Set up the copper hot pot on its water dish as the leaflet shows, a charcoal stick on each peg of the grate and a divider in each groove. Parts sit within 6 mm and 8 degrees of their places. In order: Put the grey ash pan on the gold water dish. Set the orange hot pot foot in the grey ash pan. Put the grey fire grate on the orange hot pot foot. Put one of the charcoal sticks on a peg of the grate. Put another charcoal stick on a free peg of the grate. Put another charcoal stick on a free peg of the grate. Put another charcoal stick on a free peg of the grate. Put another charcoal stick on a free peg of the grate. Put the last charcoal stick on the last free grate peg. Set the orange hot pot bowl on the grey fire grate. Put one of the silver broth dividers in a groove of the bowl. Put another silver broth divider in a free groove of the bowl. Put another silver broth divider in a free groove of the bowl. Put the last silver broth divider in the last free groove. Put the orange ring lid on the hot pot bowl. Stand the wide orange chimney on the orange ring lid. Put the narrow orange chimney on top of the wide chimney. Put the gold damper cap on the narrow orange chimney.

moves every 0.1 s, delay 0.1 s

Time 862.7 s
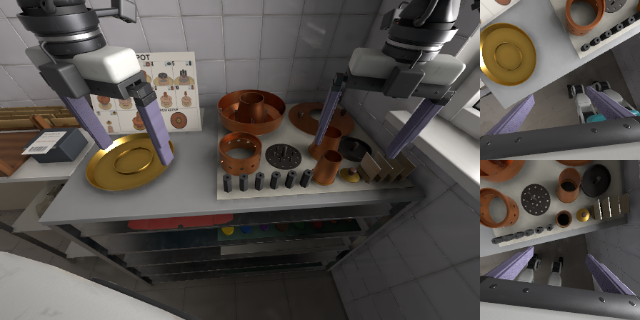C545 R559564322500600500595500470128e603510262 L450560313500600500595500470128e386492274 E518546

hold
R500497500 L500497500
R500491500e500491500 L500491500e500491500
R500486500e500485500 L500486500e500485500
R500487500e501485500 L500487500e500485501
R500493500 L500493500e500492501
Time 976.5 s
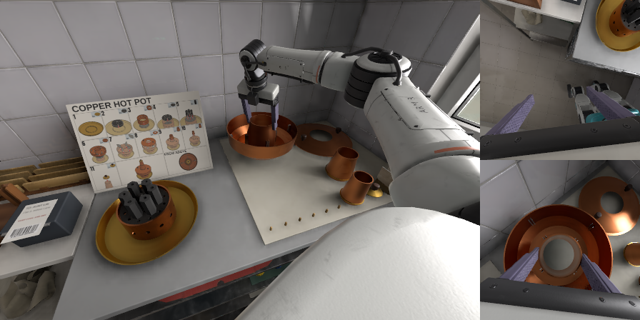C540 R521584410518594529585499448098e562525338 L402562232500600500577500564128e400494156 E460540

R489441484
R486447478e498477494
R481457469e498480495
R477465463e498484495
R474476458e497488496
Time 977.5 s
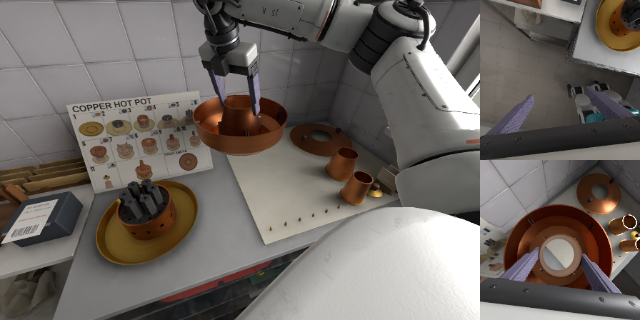C540 R496558373518594529585500448098e556509334 L402562232500600500577500564128e400494156 E460540

R463499459e474483493
R461498461e469487494
R460499463e465491494
R458499466e462493492
R456499469e459495489
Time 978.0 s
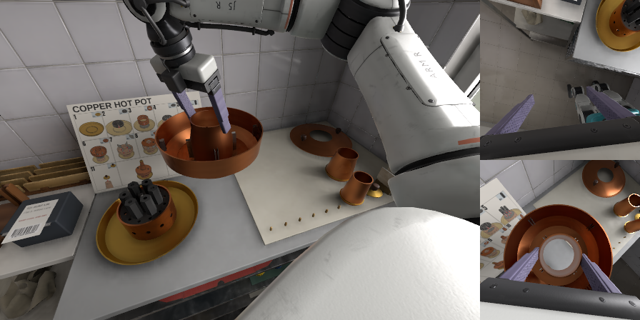C540 R475560353518594529585500448098e538503330 L402562232500600500577500564128e400494156 E460540

R455498470501499500500e457497487
R454498472501498500500e456498484
R453498474e455501481
R453499475e454502477
R453500475e455504473
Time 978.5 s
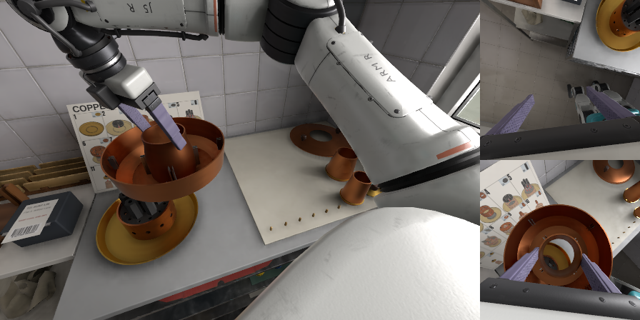C540 R450562338518594528586499449098e513504321 L403562232500600500577500564128e401494156 E460540

R456501477e457507471
R461502480e463509471
R473502486e474508478
R485502492e487505487
R495499498e495502494
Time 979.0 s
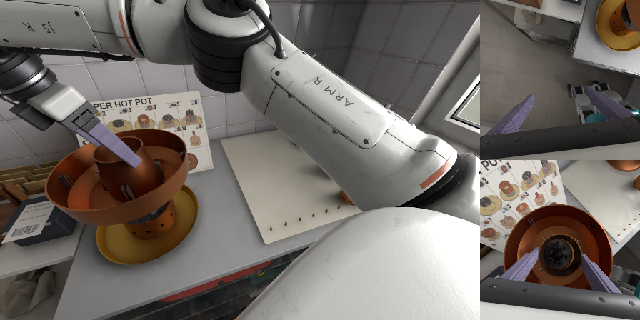C540 R432565329517594529586500449098e496508309 L403562232500600500577500564128e401494157 E460540

Re499500498
hold
R501496499
hold
hold
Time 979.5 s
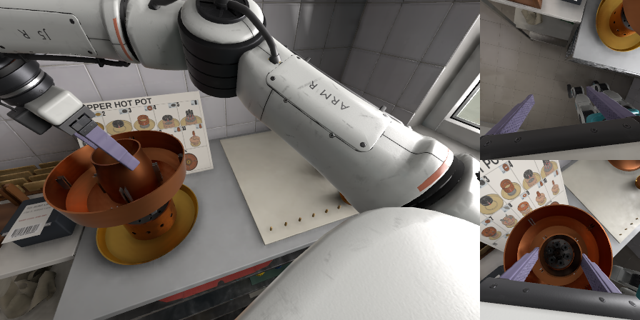C540 R432566329518594529586500449098e495509309 L403562232500600500577500564128e401494156 E460540

R501495498
R502494498
hold
hold
hold
R500501498
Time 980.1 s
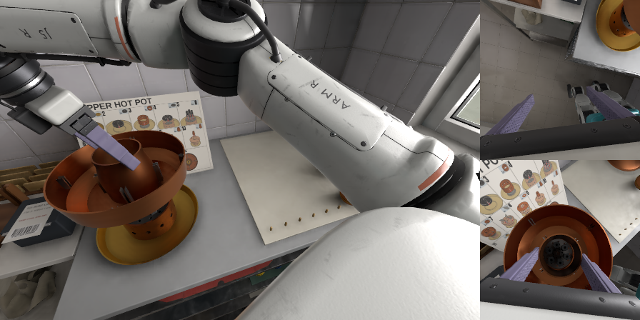C540 R432565329517594529586500449098e496509309 L403562232500600500577500564128e400494156 E460540

R500506498502499499500
R501514499
R500519499
R500521499
R501519499
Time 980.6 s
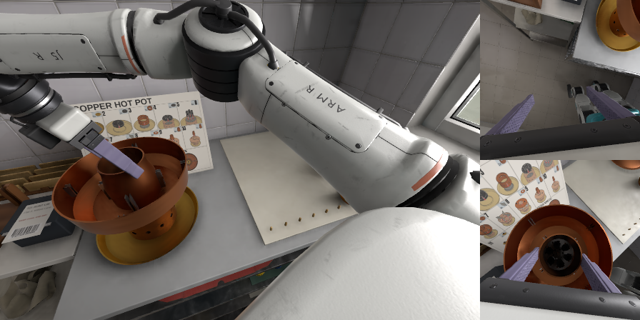C540 R432574329518594530586500450098e495513311 L403562232500600500577500564128e400494156 E460540

R501513499
R501508498
R500503499
R500502499
hold
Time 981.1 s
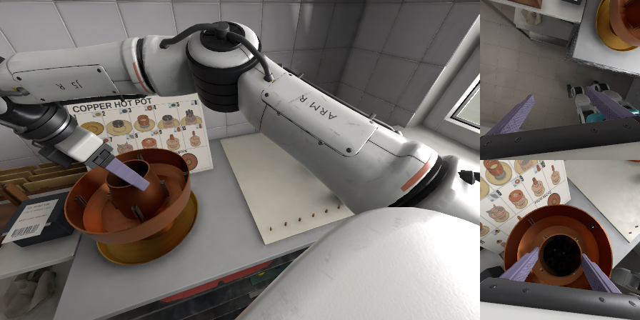C540 R432582329518594530586500450098e495516313 L403562232500600500577500564128e401494156 E460540

hold
R501500499500500500514
hold
hold
hold
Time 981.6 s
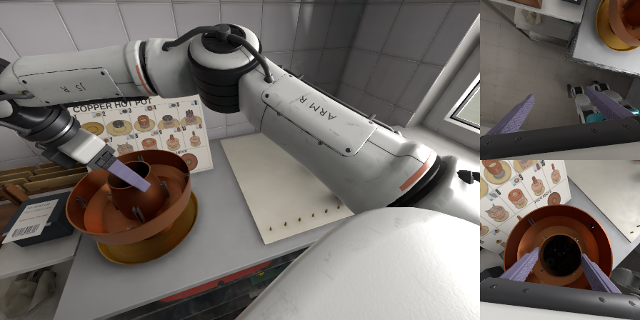C540 R432583329517594530586500450098e495516313 L403562232500600500577500564128e400494157 E460540

hold
hold
hold
hold
hold
hold
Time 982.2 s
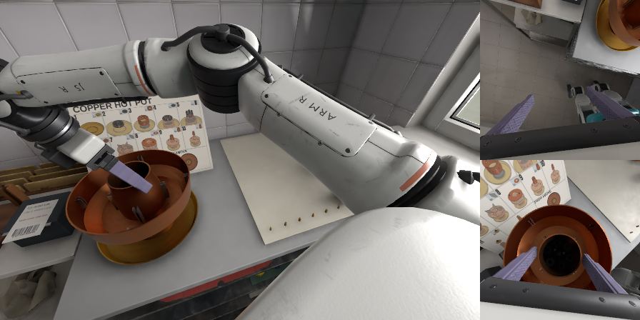C540 R432583329518594530586500450112e495516313 L403562232500600500577500564128e400494157 E460540

hold
hold
R499500500
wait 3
R500493500
R500485500
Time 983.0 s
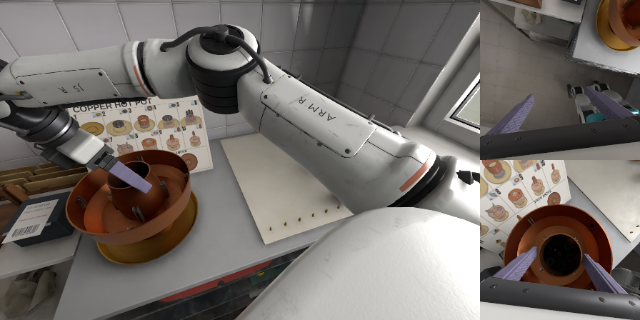C540 R432582329518594530586500450112e495516313 L403562232500600500577500564128e400494157 E460540

R501474500e502485494
R504467500500500500460
R509468501500500500460
R515476503500501500460
R519485503500505501500
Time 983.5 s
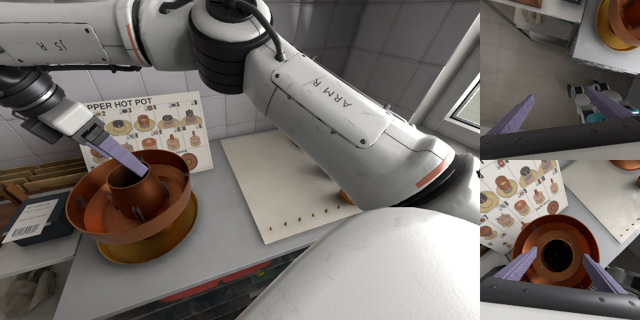C540 R436567330517594530586501449112e499507313 L403562232500600500577500564128e400494157 E460540

R523491503499510502500
R533497504498514503460
R544502506497517504460
R552506507497518504466
R554508507497518504500
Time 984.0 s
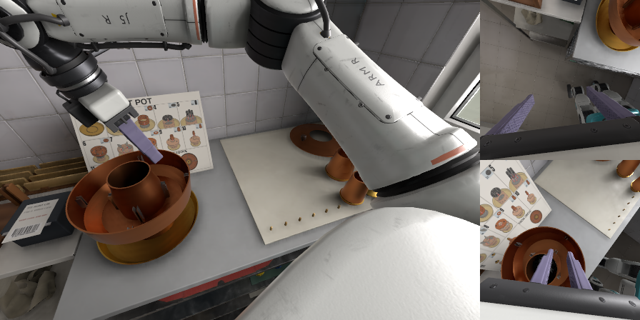C540 R456566332518596523570504429021e518504325 L402562232500600500577500564128e400494157 E460540

R554509506497518504500
R554509506497518503500e555502516
R555510507497518503500
R555509507497518504500
R554509507497518504500
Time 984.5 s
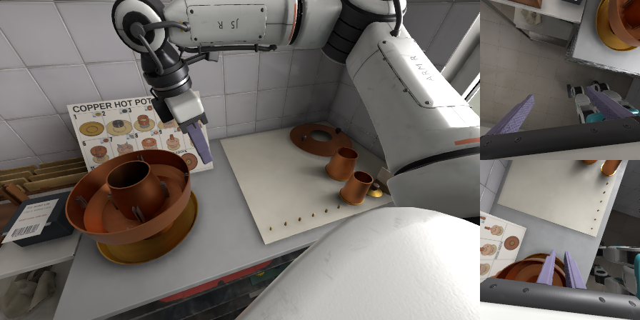C540 R485571336515598513543505410021e550506333 L403562232500600500577500564128e400494157 E460540

R554509507497518503500
R554510507497518503500
R554510507497517503500e558520491
R554509508497517504500e556523486
R553508508498518504500e554527482
